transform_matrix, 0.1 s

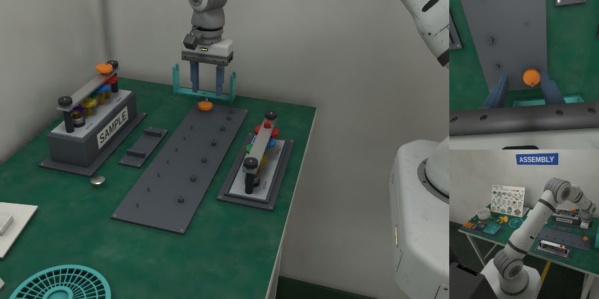R 592 -292 73, -1 0 -100, 100 -5 -1, 48. Base. Camera 307 709 568, 19 -82 -54, -97 -25 3
matrix: 0.051 0.999 -0.008 0.592 0.999 -0.051 0.003 -0.292 0.003 -0.009 -1.000 0.073; gripper: 0.048
base: 0.000 0.000 0.000

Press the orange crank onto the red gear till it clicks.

matrix: -0.002 1.000 -0.001 0.605 1.000 0.002 0.000 -0.312 0.000 -0.001 -1.000 0.060
